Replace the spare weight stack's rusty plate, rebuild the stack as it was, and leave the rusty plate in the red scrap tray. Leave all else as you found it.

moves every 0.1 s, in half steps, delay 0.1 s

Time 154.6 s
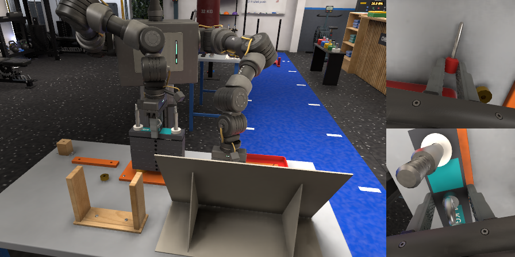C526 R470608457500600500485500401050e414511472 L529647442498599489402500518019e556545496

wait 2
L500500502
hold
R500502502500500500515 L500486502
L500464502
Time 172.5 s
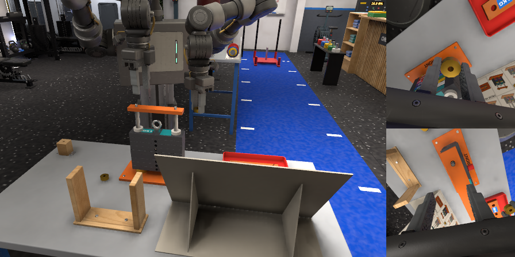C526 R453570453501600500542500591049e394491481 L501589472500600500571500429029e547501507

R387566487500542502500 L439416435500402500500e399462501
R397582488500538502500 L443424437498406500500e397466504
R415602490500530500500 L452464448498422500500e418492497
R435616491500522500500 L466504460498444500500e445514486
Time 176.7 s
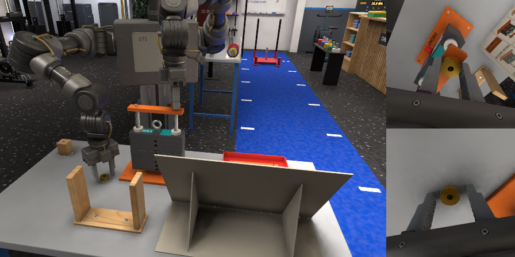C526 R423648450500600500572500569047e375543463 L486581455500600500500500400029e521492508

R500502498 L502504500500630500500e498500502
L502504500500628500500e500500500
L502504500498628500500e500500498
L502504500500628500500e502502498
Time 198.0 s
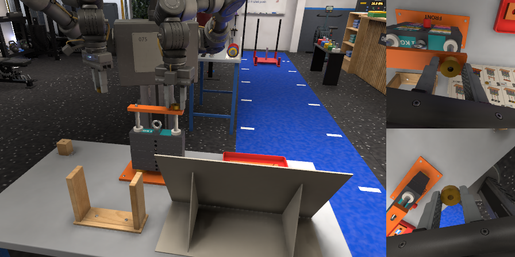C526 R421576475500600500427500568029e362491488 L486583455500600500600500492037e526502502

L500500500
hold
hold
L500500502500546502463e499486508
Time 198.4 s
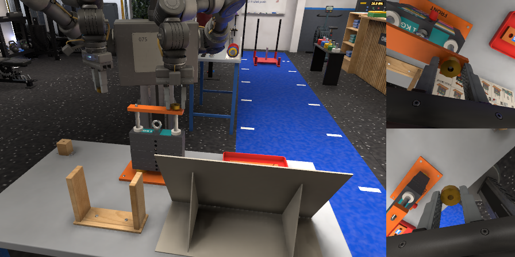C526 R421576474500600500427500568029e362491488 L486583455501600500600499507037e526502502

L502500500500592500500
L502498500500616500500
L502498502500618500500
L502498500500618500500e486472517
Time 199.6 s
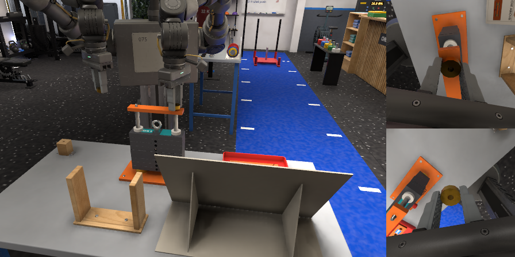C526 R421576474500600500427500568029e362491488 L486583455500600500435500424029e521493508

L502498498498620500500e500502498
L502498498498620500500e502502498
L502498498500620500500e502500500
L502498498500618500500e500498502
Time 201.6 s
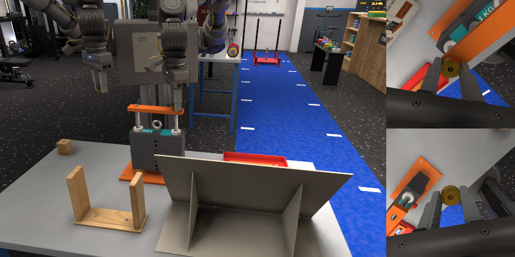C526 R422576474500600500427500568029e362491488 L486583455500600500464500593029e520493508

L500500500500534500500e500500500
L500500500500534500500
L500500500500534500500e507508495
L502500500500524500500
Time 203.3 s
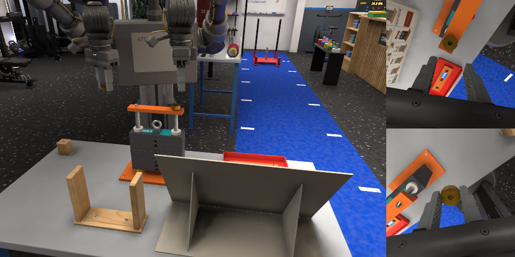C526 R431571470500600500412500547029e373488487 L495564458501600500489500599043e526482517

R612472450498424500500 L616496539
R604492451498428500500e611490497 L610500539e601494532
R573526464498448500500 L591500534500500500500e596508521
R538554480498470500500 L571500528e576512519
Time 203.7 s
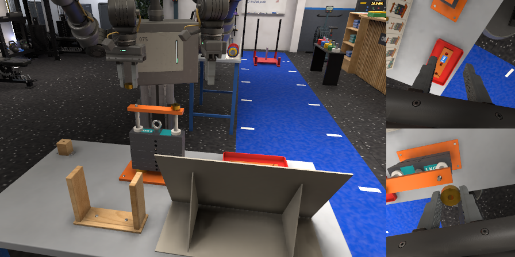C526 R452570461499600500400499502029e394486485 L517564466500600500489500599043e546481523

R513556491500486498500 L550500520e547506515
R498542498 L531500512
R496520500 L515498506
L506500505
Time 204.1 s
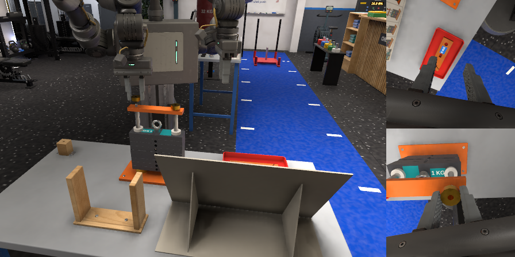C526 R453578460500600500400500496029e396490482 L524564469500600500489500599043e553481526

hold
hold
hold
hold
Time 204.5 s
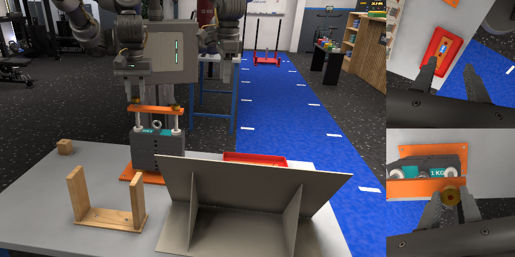C526 R454579460500600500400500496029e396491481 L525564469500600500489500599043e554481526

R498500500
R498500500 L498498498
R498500500
L498500500
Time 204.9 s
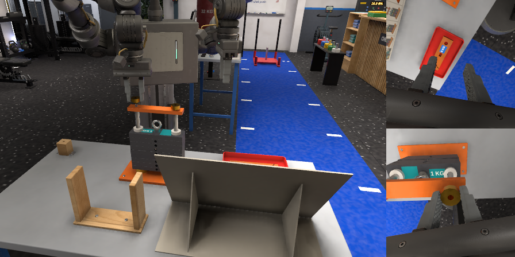C526 R453579460500600500400500496029e396491481 L525563469500600500489500599043e553481526

hold
hold
hold
R500502500
R500506500
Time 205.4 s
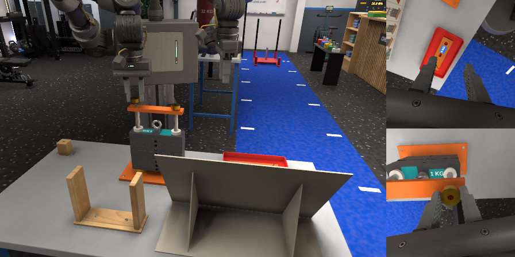C526 R453579459500600500400500496029e396491481 L524564469500600500489500599043e553481526

R500510500
R500512500
R500512500
R498512500
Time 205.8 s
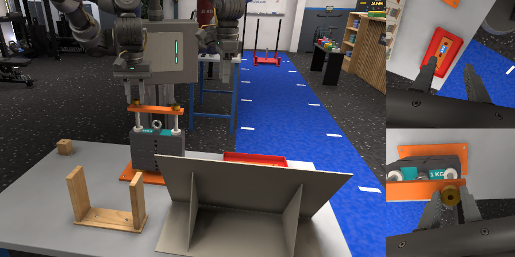C526 R453581460500600500400500496029e396492480 L524564469500600500489500599043e553481526

hold
hold
R498506500500550500490
R498506500500598500500
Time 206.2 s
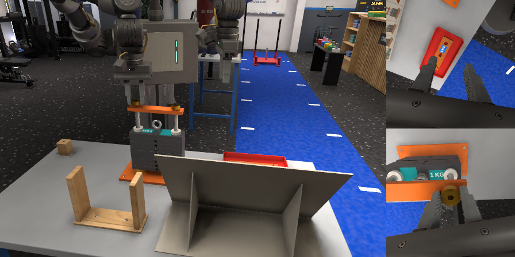C526 R453581460500600500400500506029e396493480 L524564469500600500489500599043e553481526

R498506500500626500500
R498506500500630500500
R498506500500628500500e495516489
R498506500500630500500e500500500
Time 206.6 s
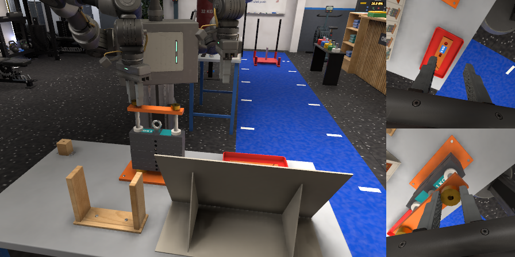C526 R453581460500600500440500580028e395497477 L524564469500600500489500599043e553481526

R498506500500630500500
R498506500500630500500e500500500
R498506500500630500500e498500500
R498506500500628500500
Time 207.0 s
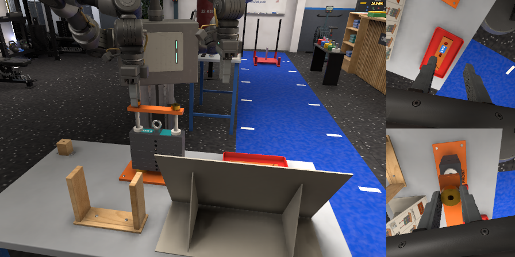C526 R453581460500600500514500599028e395496477 L524564469500600500489500599043e553481526

R498506500500630500500e500500500
R498506500500630500500
R498506500500630500500e498506496
R498506500500630500500e498502500
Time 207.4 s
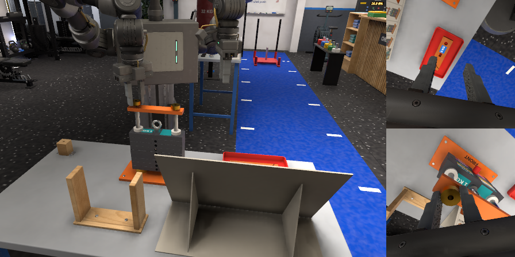C526 R453581460500600500591500542028e395497477 L524564469500600500489500599043e553481526

R498506500500628500500
R498506500500630500500e500500500
R498506500500632500500e500498500
R498506500500628500500
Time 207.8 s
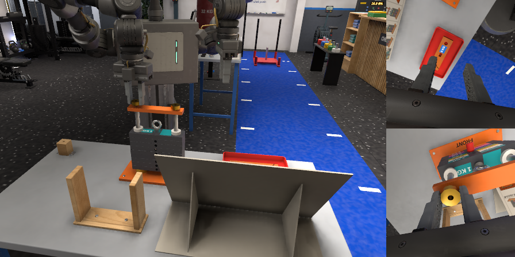C526 R453581460500600500590500457028e395496477 L524564469500600500489500599043e553481526

R498506500500630500500e498504498
R498506500500628500500e498502500
R498506500500630500500e498504498
R498506500500630500500e498500500
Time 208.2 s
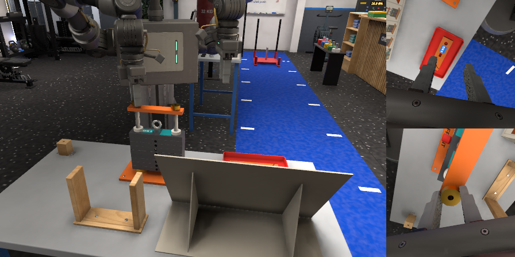C526 R453581460500600500524500403028e395497477 L524564469500600500489500599043e553481526

R498506500500630500500
R498506500500628500500e498500500
R498506500500630500500e498500500
R498506500500620500500
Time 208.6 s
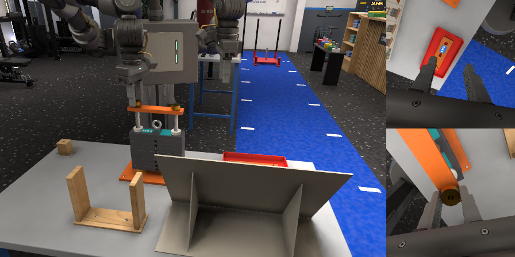C526 R453581460500600500440500420028e395496477 L524564469500600500489500599043e553481526

R498504500500580500500
R498504500500534500500
hold
hold
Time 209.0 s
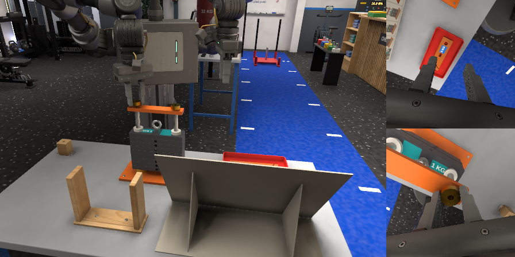C526 R453581460500600500415500447028e395498476 L524564469500600500489500599043e553481526

R500500500
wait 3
R498502500500450500510
R498504500500400500508
R498504500500374500500e503482512
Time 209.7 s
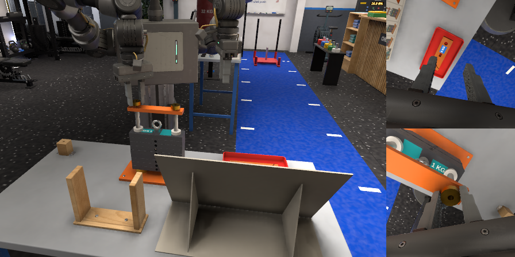C526 R453582460500600500429500430035e395497477 L524564469500600500489500599043e553481526

R500502500500370500500
R500500500500368500500
R500498502500370500500e506478515
R500498500500370500500
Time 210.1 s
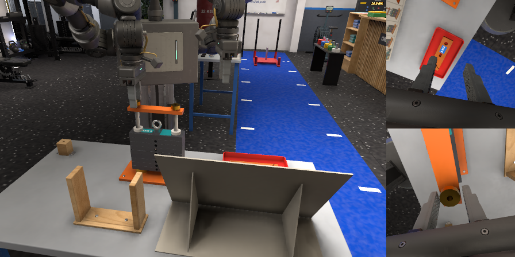C526 R453582459500600500510500400036e396493480 L524564469500600500489500599043e553481526

R500500500500370500500
R500500500500368500500e508480517
R500500500500370500500
R500498500500370500500
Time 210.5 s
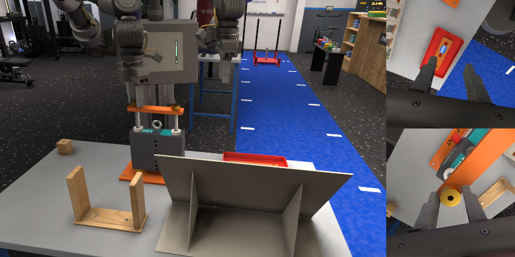C526 R453582459500600500584500446036e398489483 L524564469500600500489500599043e553481526

R500500500500370500500e510478519
R500498500500370498500e505486511
R500500502500370500500
R500500500500370500500e496502498
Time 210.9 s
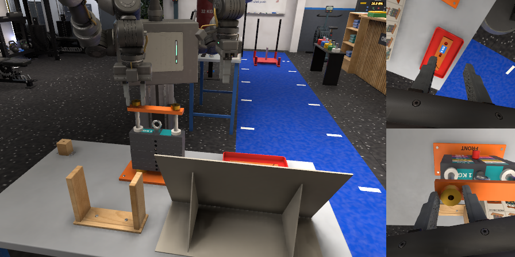C526 R453582460500600500595500532036e400486485 L524564469500600500489500599043e553481526

R498500500500370500500
R498500500500370500500e496502500
R500498500500368500500e498500500
R500500500500370500500
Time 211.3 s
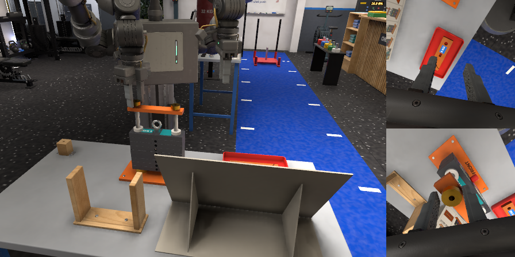C526 R453582459500600500533500594036e399486485 L524564469500600500489500599043e553481526

R500498500500372500500e500500500
R500500502500370500500
R500500500500370500500e496504496
R500500500500370500500
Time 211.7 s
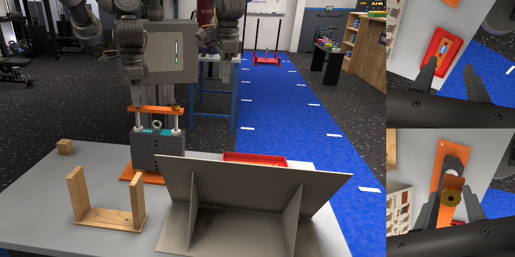C526 R453582460500600500447500585036e400486485 L524564469500600500489500599043e553481526

R500500500500386500484
R500500500500468500500
R500500502500562500500
R500500502500616500500
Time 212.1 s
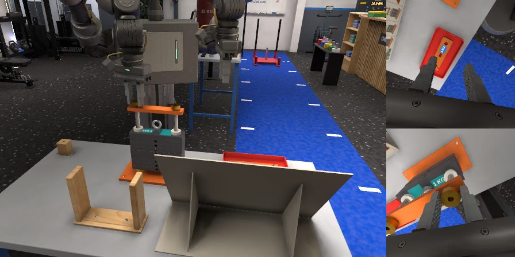C526 R453582459500600500414500551029e399486485 L524564469500600500489500599043e553481526

R500500502500630500500
R500500502500634500500
R502500500500630500500e492518485
R502500500500630498500
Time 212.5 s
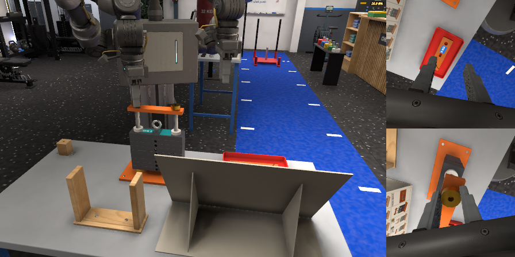C526 R453582460500600500486500599029e397490482 L524564469500600500489500599043e553481526

R502500500500628498500
R502500498500630500500e493518487
R500500498500630500500
R500500498500632500500
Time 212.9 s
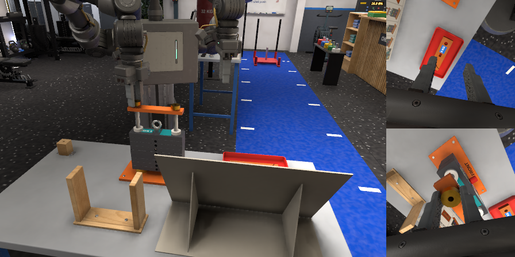C526 R453582460499600500568500573029e396494479 L524564469500600500489500599043e553481526

R500500496500630500500
R500500496500630500500e495510493
R498500496498630500500e498496502
R498500496498630500500
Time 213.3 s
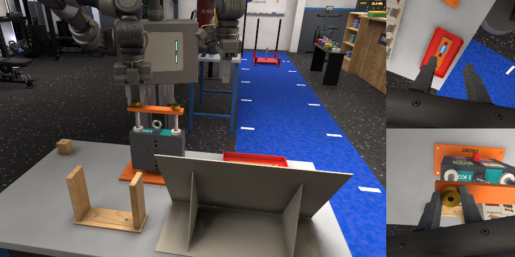C526 R453582460500600501600500492029e395497477 L524564469500600500489500599043e553481526

R498500496498630500500e498500502
R496500496500630500500e500496504
R496500496498632500500
R496500498498632500500e500496502
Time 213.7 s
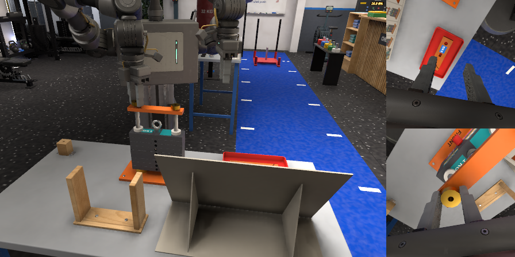C526 R454582460500600501556500417029e395497477 L524564469500600500489500599043e553481526

R496500498500632500500
R496500498500630500500e502496502
R494500499500630500500e502496502
R494500499500630502500
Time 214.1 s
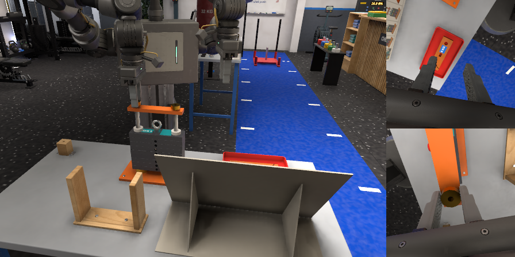C526 R454582460501600500480500402029e395497477 L525564469500600500489500599043e553481526

R496500500500622502500e499510494
R496500502500582500500
hold
hold
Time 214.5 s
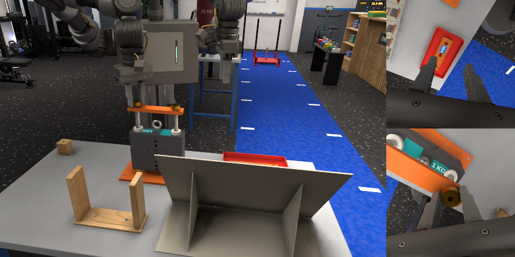C526 R454582459500600500417500444029e395498476 L524564469500600500489500599043e553481526

hold
hold
R498500502500500500500
hold
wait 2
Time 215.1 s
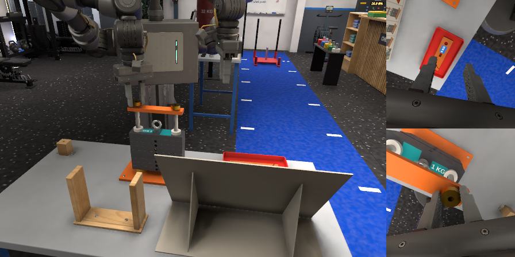C526 R454582459500600499415500447029e395499476 L524564469500600500489500599043e553481526

R498500502500448500510
R496500502500398500508
R496500502500372500500e505480513
R498498502500370500500
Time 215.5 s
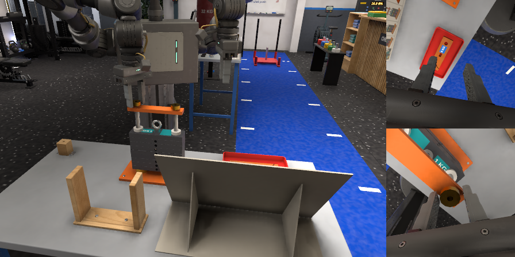C526 R453582459501600500455500411037e395497477 L524564469500600500489500599043e553481526

R500498502500368502500
R502500500500370502500e508480515
R502500500500370500500
R500500500500370500500e506478517
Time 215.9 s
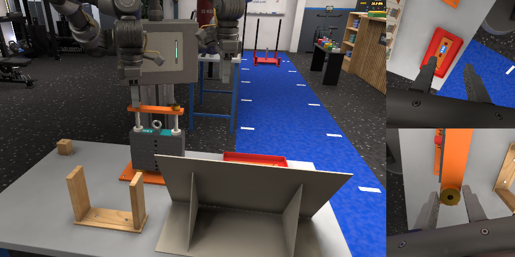C526 R453582460500600500542500409037e396493480 L524564469500600500489500599043e553481526

R498500500500368500500
R498500500500372500500
R500498500500370500500e510478517
R500498500500370500500
